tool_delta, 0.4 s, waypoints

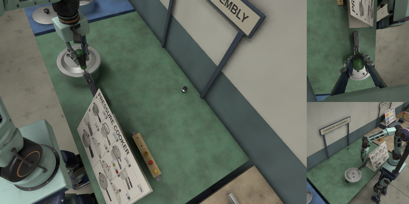R -230 602 536, -2 100 0, -75 -2 -66, 30. Base. Camera 1767, 9 86 50, 99 -10 0

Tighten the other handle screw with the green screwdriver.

R499501494501501464491 B500500500
